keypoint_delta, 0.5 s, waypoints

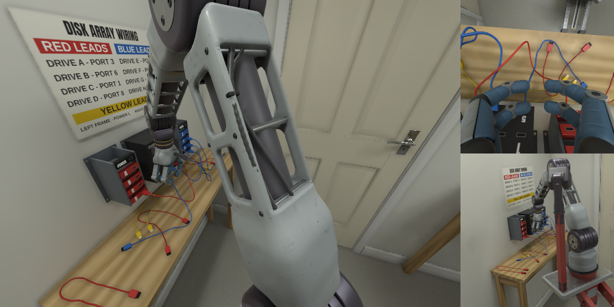R -235 412 499, -7 100 2, -24 0 -97, 20, tips 19 -18 131, 18 18 131, -18 18 131, -18 -18 130. Base. Camera 1414, 0 51 86, 100 0 0

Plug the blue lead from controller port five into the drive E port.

R505516390495501493521501500t500500500i500500500m500500500r500500500 B500500500
